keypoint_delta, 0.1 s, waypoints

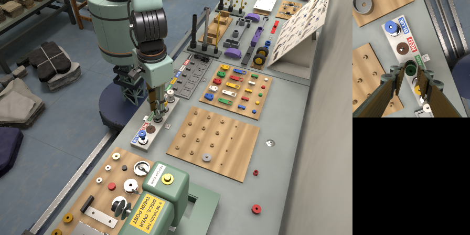R -73 726 661, 1 100 0, -55 0 84, 33. Base. Camera 1590, 0 76 65, 100 0 0

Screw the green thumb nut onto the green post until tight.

R500500500517500519482500481 B500501500
